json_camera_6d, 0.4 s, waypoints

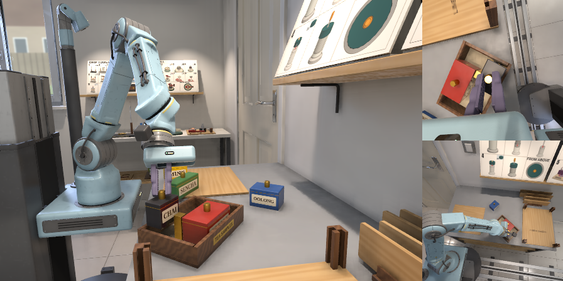R -105 99 524, 9 91 -41, -99 4 -13, 13. Base. Camera 291, -2 -99 -16
{"arm": {"position": [-0.105, 0.099, 0.524], "rotation": [0.099, -0.420, -0.902, -0.991, 0.042, -0.129], "gripper": 0.013}, "base": [0.000, 0.000, 0.000]}

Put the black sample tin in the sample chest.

{"arm": {"position": [-0.106, 0.109, 0.525], "rotation": [0.098, -0.420, -0.902, -0.991, 0.042, -0.127], "gripper": 0.006}, "base": [0.000, 0.000, 0.000]}
